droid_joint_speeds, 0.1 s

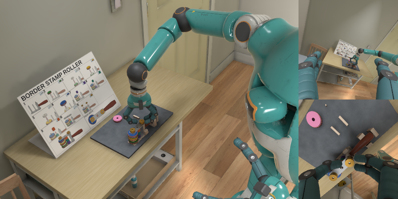R joints 33 79 -37 108 74 -74 -134, 385 -403 66, 1 0 -100, -98 19 -1, 25, tips 0 -22 130, 12 21 131, -12 20 131. L joints 16 44 17 132 -72 58 -99, 389 162 392, 38 -92 -7, -83 -37 43, 126, tips 0 75 145, 12 -74 147, -12 -74 147. Torso joints 460. Base. Camera 689 583 993, -26 -74 -62, -93 37 -5

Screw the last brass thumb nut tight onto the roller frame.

[-0.02, 0.00, 0.01, -0.03, 0.04, 0.03, -0.10, 0.80, 0.000, 0.000, 0.000, 0.000, 0.000, 0.000, 0.000, 0.000, 0.000, 0.00, 0.00, 0.00, 0.00, 0.00, 0.00, 0.00, 0.00, 0.000, 0.000, 0.000, 0.000, 0.000, 0.000, 0.000, 0.000, 0.000, 0.000, 0.000, 0.000, 0.00]
